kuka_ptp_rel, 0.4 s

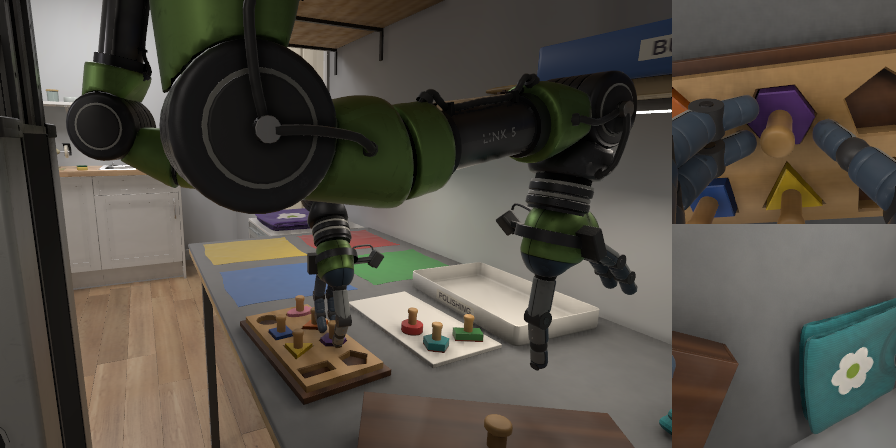R joints 0 -4 104 0 -112 0, 482 -221 947, 48 0 -88, 88 0 48, 126, tips 0 -75 146, 12 74 147, -12 74 147. L joints -24 -19 100 38 -73 96, 297 62 843, 1 4 -100, -15 -99 -4, 32, tips 0 26 146, 12 -23 146, -12 -23 147. Torso joints 787. Base. Camera 26 -508 1147, 43 88 -20, 90 -43 1

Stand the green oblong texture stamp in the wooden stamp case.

L: PTP_REL {A1 0.20, A2 -0.55, A3 2.56, A4 -0.34, A5 -1.70, A6 1.11}
L: GRIP(30.1)
L: SET_thumb({thumb_x 0.0, thumb_y -0.9, thumb_z -0.6})
